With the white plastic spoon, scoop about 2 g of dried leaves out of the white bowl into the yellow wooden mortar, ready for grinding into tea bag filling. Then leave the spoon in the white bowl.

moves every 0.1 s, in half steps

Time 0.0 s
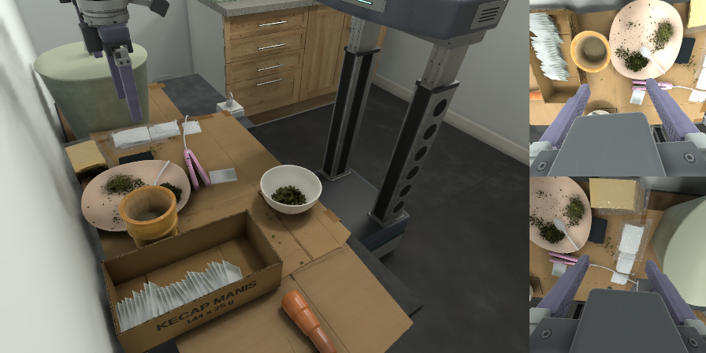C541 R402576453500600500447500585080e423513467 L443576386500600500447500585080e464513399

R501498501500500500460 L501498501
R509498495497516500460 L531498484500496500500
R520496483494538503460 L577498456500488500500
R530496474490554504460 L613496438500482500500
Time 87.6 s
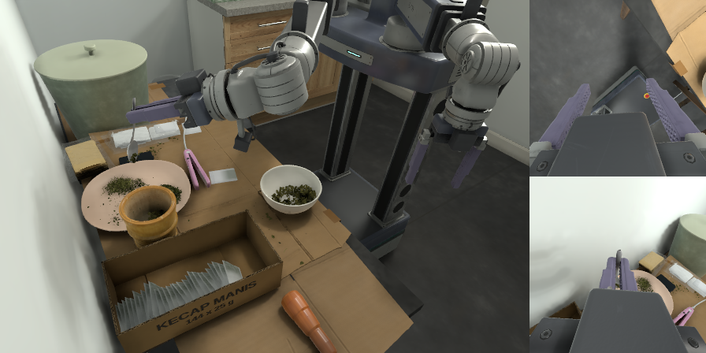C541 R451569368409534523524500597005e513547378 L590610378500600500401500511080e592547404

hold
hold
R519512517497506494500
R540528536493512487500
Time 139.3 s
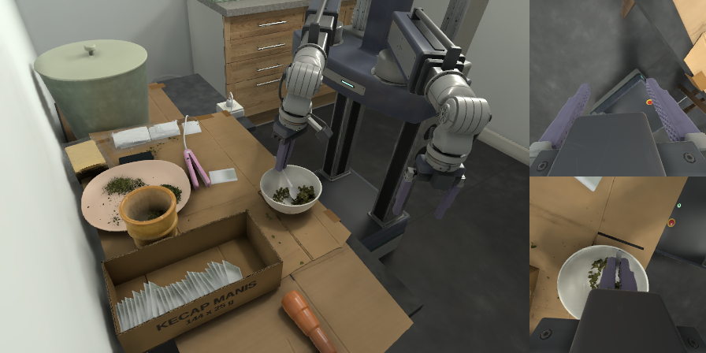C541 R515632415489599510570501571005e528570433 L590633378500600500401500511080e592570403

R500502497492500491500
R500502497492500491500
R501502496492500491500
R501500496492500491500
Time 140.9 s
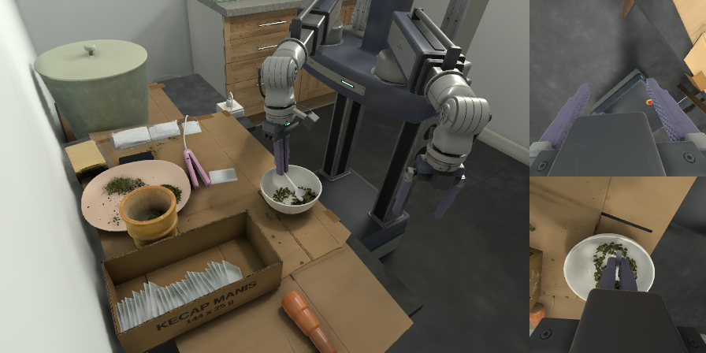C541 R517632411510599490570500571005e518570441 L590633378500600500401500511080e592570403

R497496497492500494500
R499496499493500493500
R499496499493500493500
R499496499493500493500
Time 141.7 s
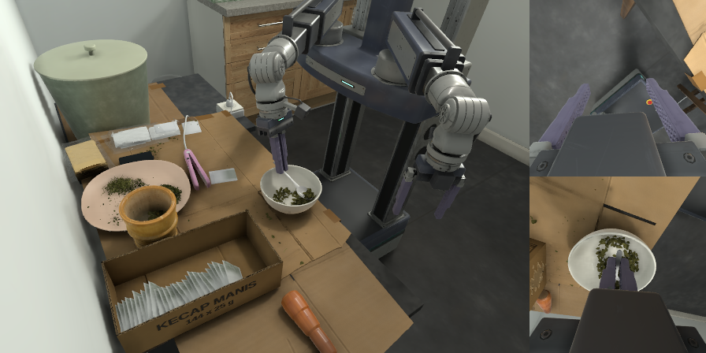C541 R516630410520596480570500571005e513570446 L590633378500600500401500511080e592570403

R494484506485500484500
R493480507483500483500
R493476510482500481500
R493476510483500483500
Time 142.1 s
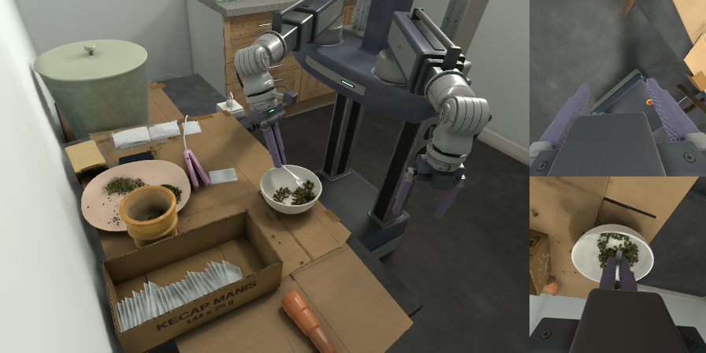C541 R515626411532590469570500571005e507570452 L590633378500600500401500511080e592570403

R493482507489500488500
R497492503
hold
hold
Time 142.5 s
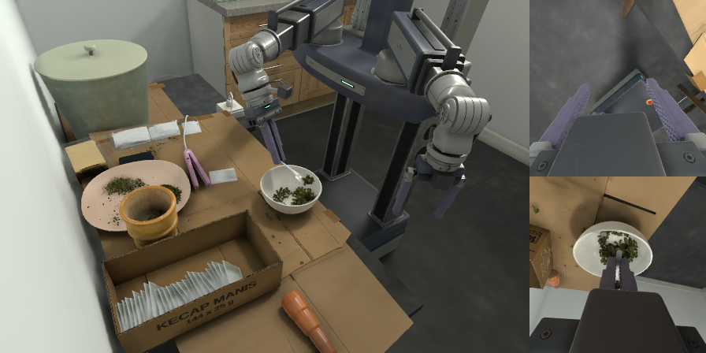C541 R515625412535587466570500571005e504570456 L590633378500600500401500511080e592570403

hold
hold
R499490501e500492500 L500490500e501492499
R499476501e500478500 L500476500e501478499
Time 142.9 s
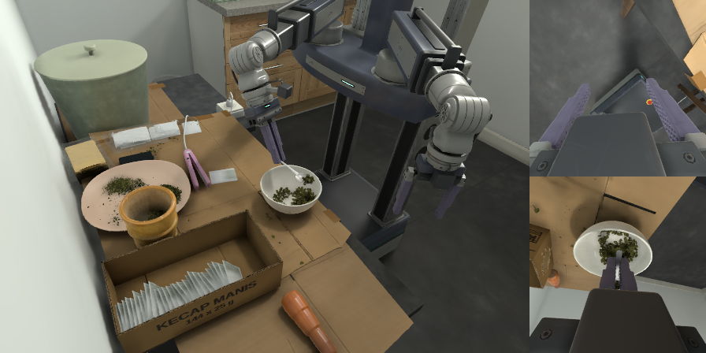C541 R515624412535588466570500571005e504570456 L590632378500600500401500511080e592570403

R499458501e499464501 L500458503e500464500
R499446501e499454504 L500446503e500454500
R500436500e496452507 L499436501e500452500
R500438500e497452506 L499438501e500452497
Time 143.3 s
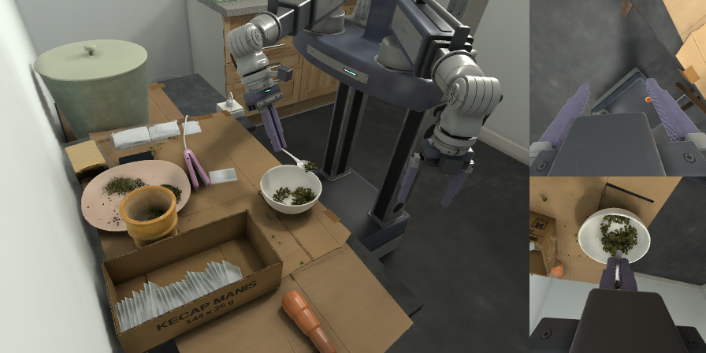C541 R515615412535587465570500571005e504561456 L590624378500600500401500511080e592561403

R499442501e499454504 L499440501e499454499
R499444501e500454503 L499440501e500454497
R500446500e501454501 L500442500e500454497
R501456501e506454497 L500450500e500454497
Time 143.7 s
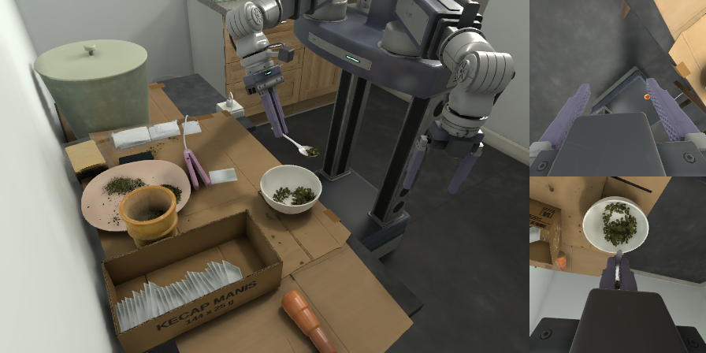C541 R515604412535587465570500571005e504551456 L590613378500600500401500511080e592551403

R500472503e506470497 L499468501e500470497
R499490501 L499488501
hold
hold
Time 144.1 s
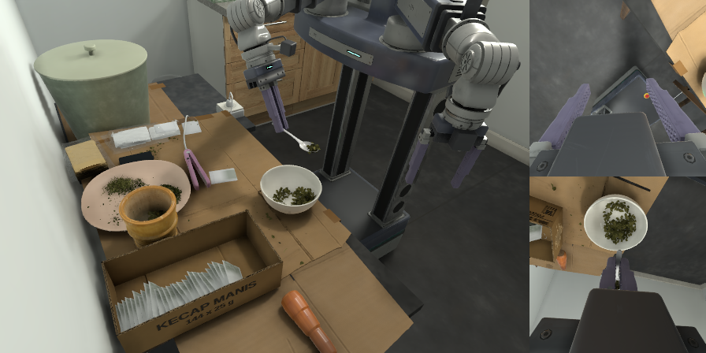C541 R515602412534588466570500571005e504547455 L590610378500600500401500511080e592547403

hold
R490498498
R477498494
R456500486
R438500482500502500500
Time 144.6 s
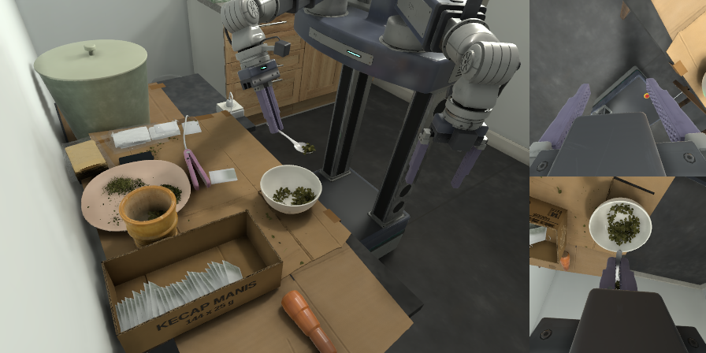C541 R510602410534588466570500571005e500547454 L590610378500600500401500511080e592547403

R420500474501504501500
R410500470
R406500469500502503500
R406500471500504503500
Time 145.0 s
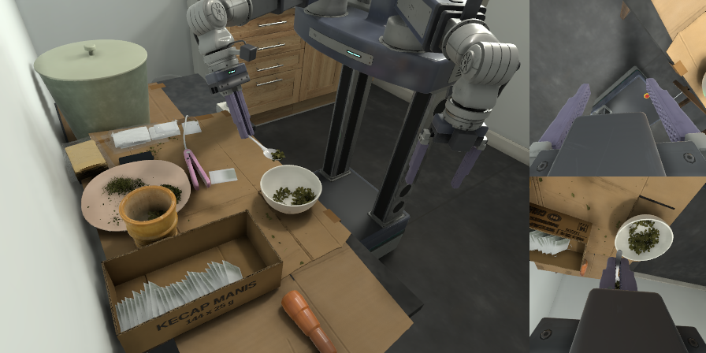C541 R495603405534588466571500570005e485547447 L590610378500600500401500511080e592547403

R406500471501504501500
R407500470501504501500
R406500469501504501500
R406500469
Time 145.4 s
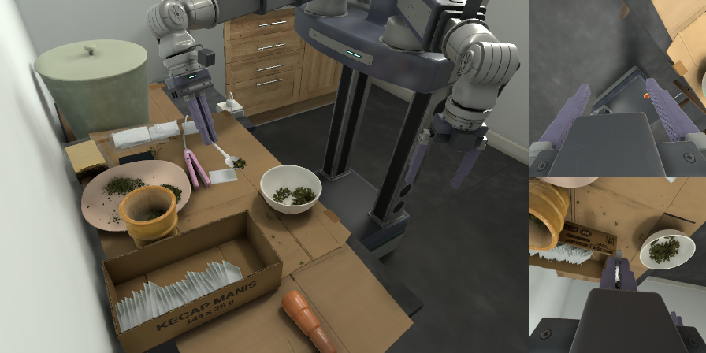C541 R476603399532588466573500568005e469547439 L590610378500600500401500511080e592547403

R406500469501502501500
R406500469501504501500
R407500470501504501500
R409500471500504503500
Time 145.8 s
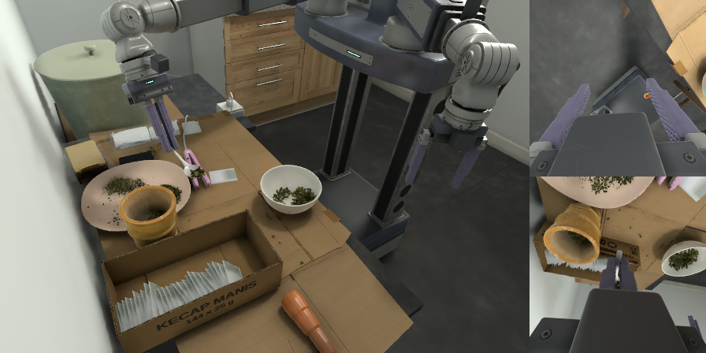C541 R454603391530589466575500566005e451547431 L590610378500600500401500511080e592547403

R406500471500504503500
R410500470
R431500477501502501500
R456502486503502503500
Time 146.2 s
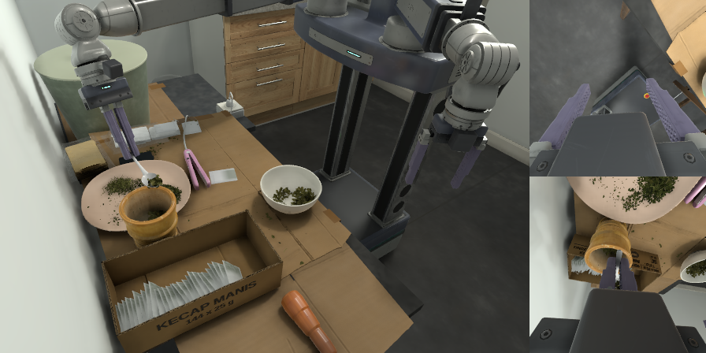C541 R438604385529590466576500565005e436547425 L590610378500600500401500511080e592547403

R480510491508498511500
R493518493515492522500
R503524489522488532500
R503522486526486536500
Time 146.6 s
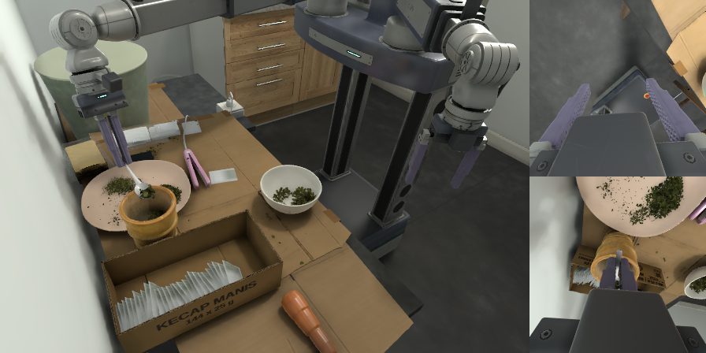C541 R434607383520594474574503567005e439547417 L590610378500600500401500511080e592547403

R505516485528484537500
R503508486528482540500
R506500486529482542500
R507490485529482542500
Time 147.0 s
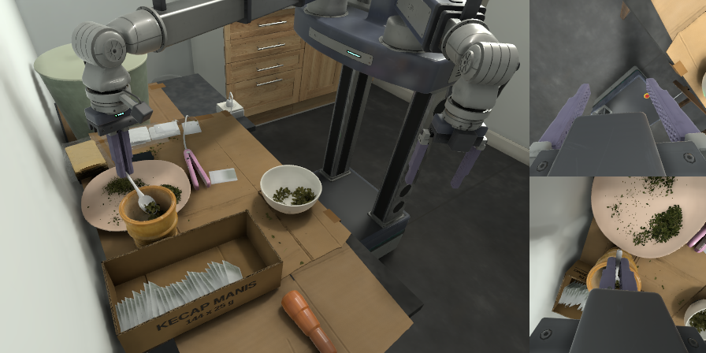C541 R435610379492600496562508578005e454547403 L589610378500600500401500511080e592547403

R507482485529484542500
R509472486530484540500
R512464486529484539500
R513456485528484540500
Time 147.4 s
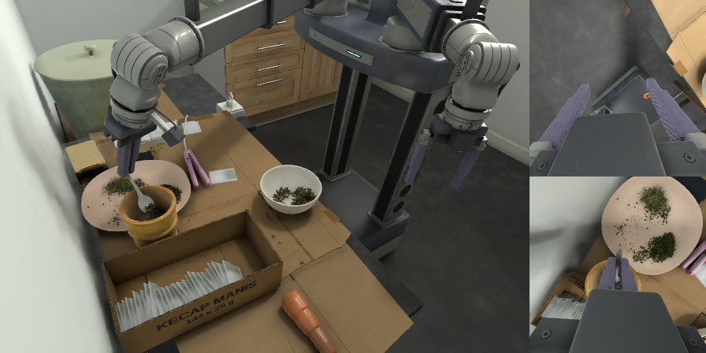C541 R437606376467594512552507585005e471547390 L590610378500600500401500511080e592547403

R516446485526486542500
R520438483525486543500
R523430483525484543500
R526424484525484543500
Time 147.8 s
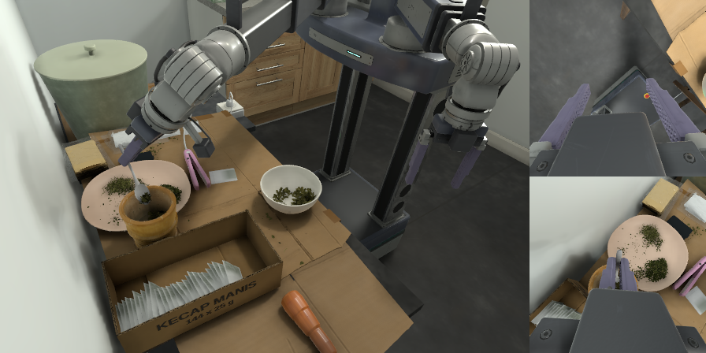C541 R441594372436574523538504592005e490547381 L590610378500600500401500511080e592547403

R527418485522486543500
R531412486520486544500
R534404487519486546500
R534406489518486544500
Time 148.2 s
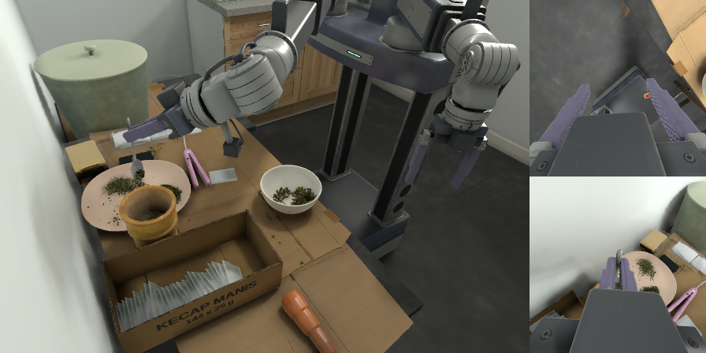C541 R448577369415547525528500596005e507547378 L590610378500600500401500511080e592547403

R520436495511490528500
R506472500
hold
hold
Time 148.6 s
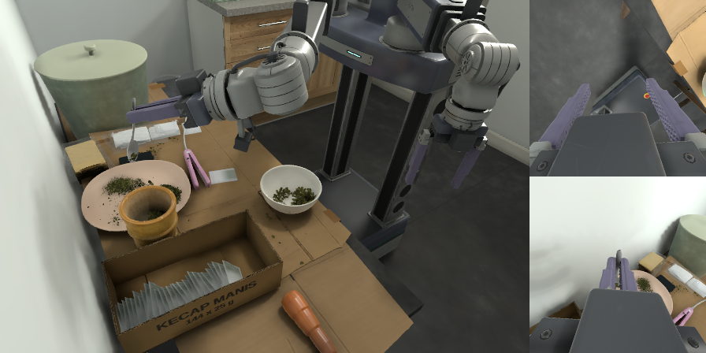C541 R451569368409534523524499597005e513547378 L590610378500600500401500511080e592547404

hold
R520514515500496492500
R543534528499492482500
R573554541498486472500
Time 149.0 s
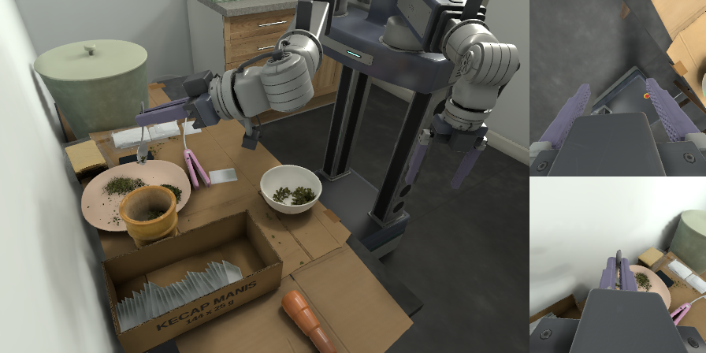C541 R455572370410539520521498598005e516547382 L590610378500600500401500511080e592547403

R590570550496480462500
R601576556498478458500
R601574556497478456500
R602570551497480456500
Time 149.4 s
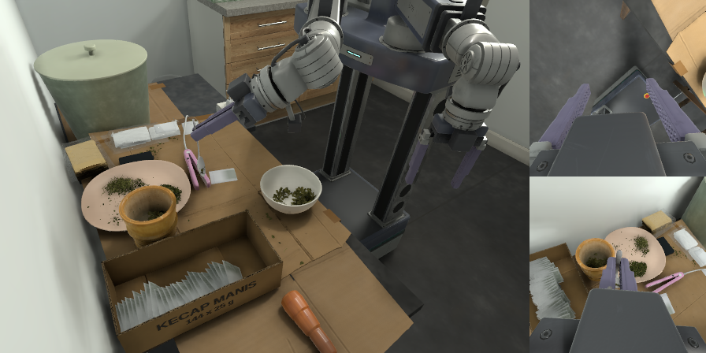C541 R474587380422562507505496600005e527547401 L590610378500600500401500511080e592547403

R602566551497480456500
R602560549498478458500
R601554547498478458500
R584540538499482465500
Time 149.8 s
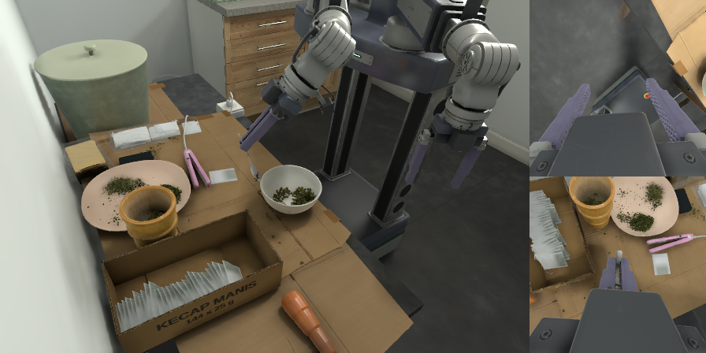C541 R496599390444583495489498599005e535547418 L590610378500600500401500511080e592547403

R562528529499488473500
R532514516499494484500
R511504506
hold
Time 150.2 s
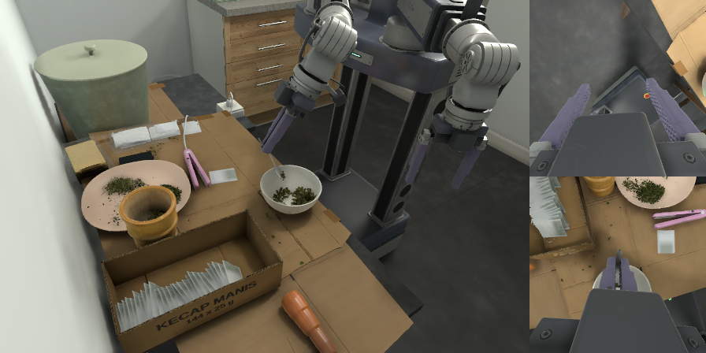C541 R504603394455589492483501599005e536547424 L590610378500600500401500511080e592547403

hold
hold
R497500503 L499500501
R497512503e499514499 L499512501e500514500
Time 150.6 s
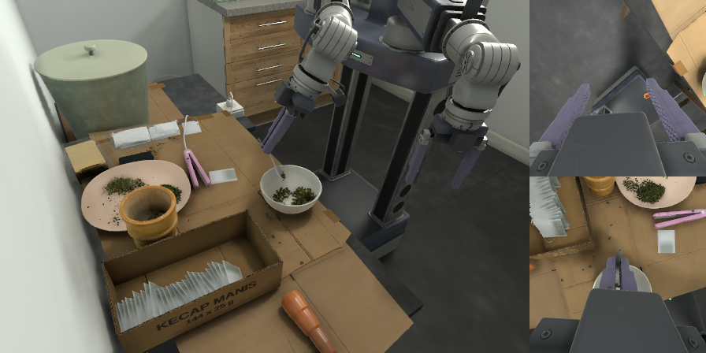C541 R504603394455589492484501599005e536548424 L590610378500600500401500511080e592548403

R499528501e499530499 L499528501e500530500
R499546501e497542497 L499544501e500542500
R499556501e492546497 L499556501e500546500
R499558501e492548497 L499558501e500548500
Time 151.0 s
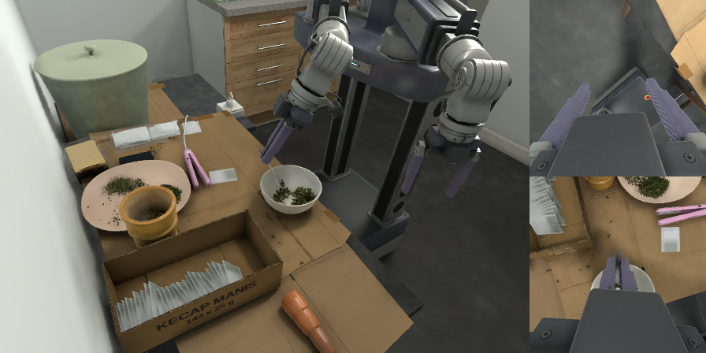C541 R504611394456589492484501599005e536555424 L590618378500600500401500511080e592555403

R499558501e494546497 L500558503e500546500
R499556501e499546499 L500558503e500546500
R499552501e500546500 L499556501e500546500
R499546501e503546500 L499550501e499546499
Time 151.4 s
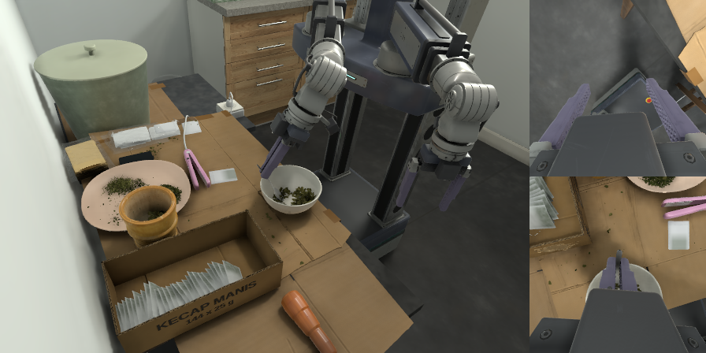C541 R504622394456590492484500599005e535565424 L590628378500600500401500511080e592565403

R499534501e507540502 L499538501e499540499
R500516503
hold
hold
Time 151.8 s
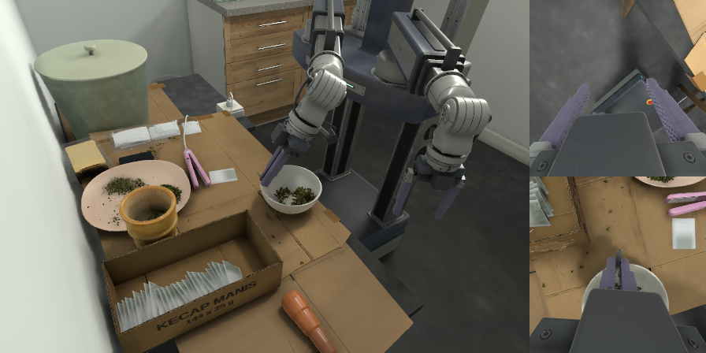C541 R504626394455589492484501599005e536570424 L590633378500600500401500511080e592570403

hold
hold
R500504500501500496500
R501508501502500490500
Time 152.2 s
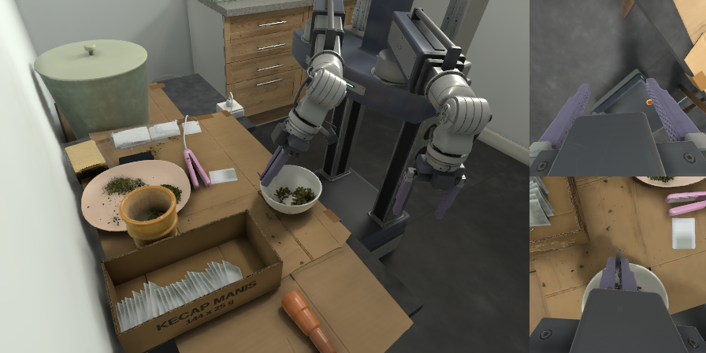C541 R504626394456589492484500599005e536570424 L590633378500600500401500511080e592570403

R501510501502500487500
R500510503502500487500
R501510501502500487500
R501510501503500486500
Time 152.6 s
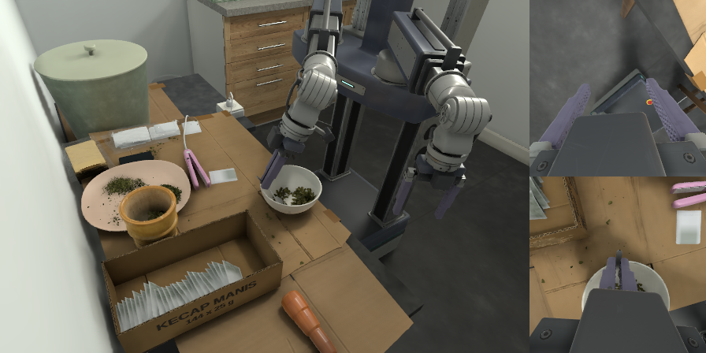C541 R505629394464593494484500599005e532570423 L590633378500600500401500511080e592570403

R501508501502500487500
R501506501502500490500
R506504503502500490500
R506504503500500492500
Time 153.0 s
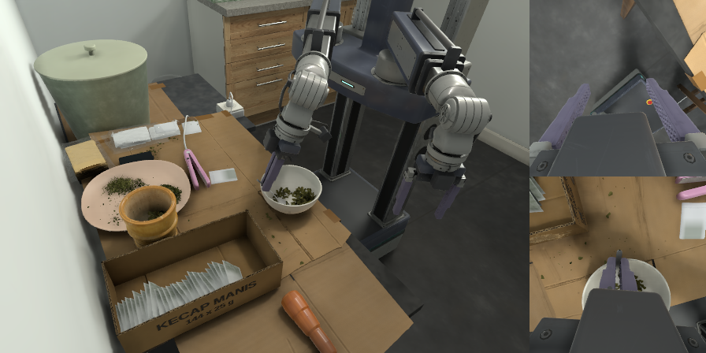C541 R506630394471596495484500599005e528570422 L590633378500600500401500511080e592570403

R506504503500500492500
R506502503502500493500
R507502504502500493500
R507502504502500493500
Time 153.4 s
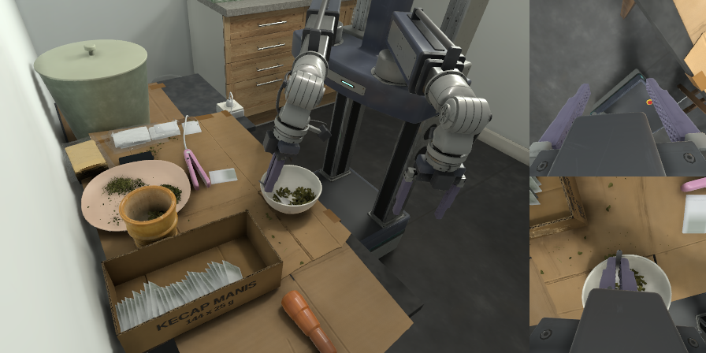C541 R507631395476597496484500599005e527570422 L590633378500600500401500511080e592570403

R507502504502500493500
R506502503502500493500
R504502504500500494500
R506502506500500492500
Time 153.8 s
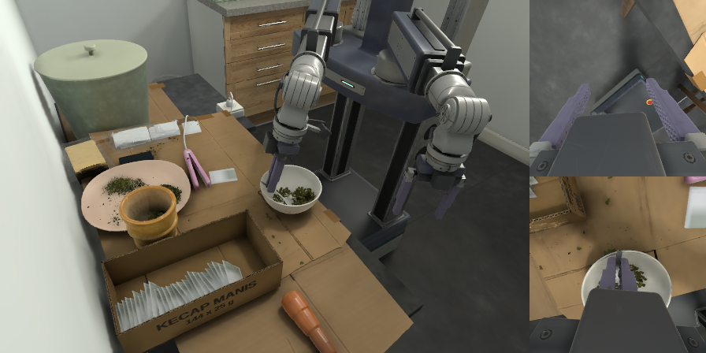C541 R509632395481598497484500599005e526570422 L590633378500600500401500511080e592570403

R506502506502500490500
R504502504502500490500
R503502503502500490500
R503502503502500487500
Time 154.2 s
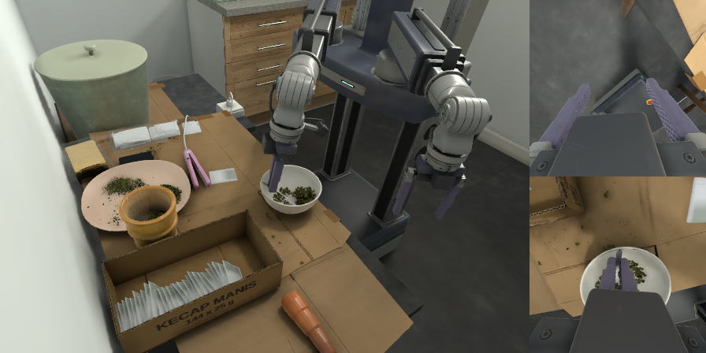C541 R510633396488599498484500599005e523570422 L590633378500600500401500511080e592570403

R501502504502500487500
R503500506502500487500
R503500506502500490500
R504500504502500490500
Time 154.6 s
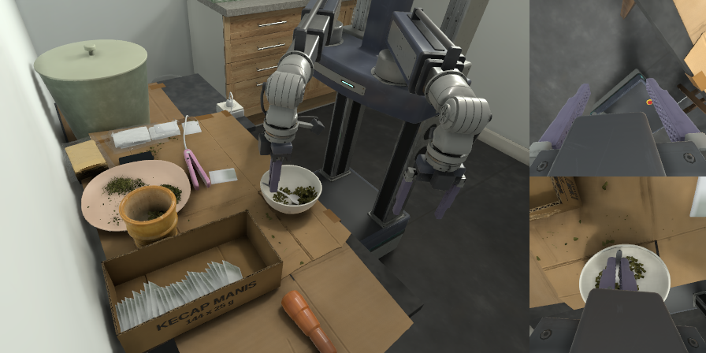C541 R510633397496600499484500599005e519570422 L590633378500600500401500511080e592570403

R504500504502500490500
R504498504502500490500
R503498506502500490500
R503498506500500492500
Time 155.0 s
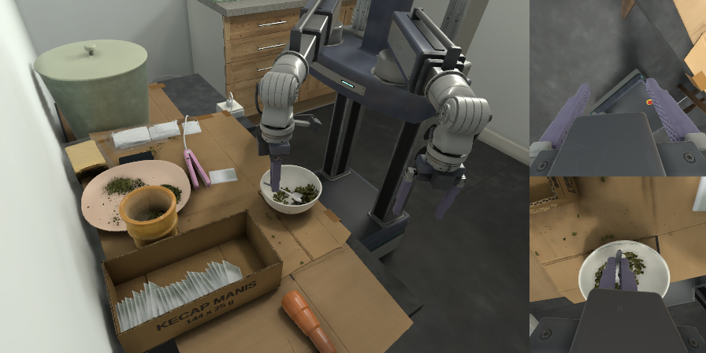C541 R511633397502600500484500599005e516570421 L590633378500600500401500511080e592570403

R503498506500500492500
R504498504502500490500
R504498504502500490500
R504496504502500490500
